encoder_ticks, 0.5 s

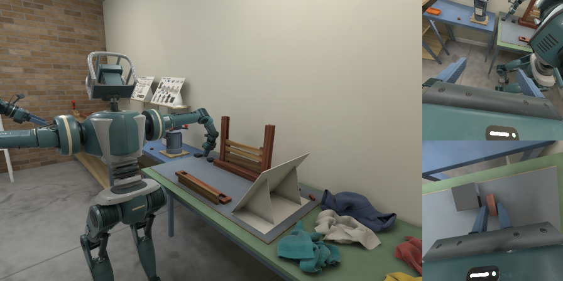R joints 56 106 -107 62 -21 45 99, 188 -749 28, 41 1 -91, 3 -100 0, 23. L joints 94 83 -72 106 150 -83 -61, 362 258 368, -3 -86 -51, -100 4 -1, 110. Torso joints 319. Base. Camera -1100 391 620, 71 -66 -26, -67 -74 3
2681,3259,827,2758,1803,2558,3177,23,3123,2990,1225,3254,3754,1102,1357,110,319,0,0,2048

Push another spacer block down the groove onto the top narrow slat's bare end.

2684,3256,820,2756,1810,2555,3172,0,3123,2990,1225,3254,3754,1102,1357,110,319,0,0,2048
